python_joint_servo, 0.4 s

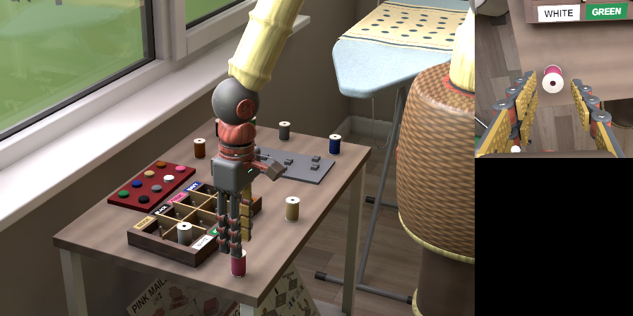R joints -51 36 33 84 0 28 57, 397 457 821, 0 -1 -100, -9 -100 1, 44. Torso joints 291. Camera -85 1468 1541, 39 -81 -44, -90 -43 -1
arm.servo_j([-0.895, 0.620, 0.571, 1.468, -0.006, 0.486, 0.996])
arm.gripper.move(0.044)
torso.move(0.291)

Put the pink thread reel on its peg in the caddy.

arm.servo_j([-0.896, 0.628, 0.571, 1.462, -0.005, 0.484, 0.996])
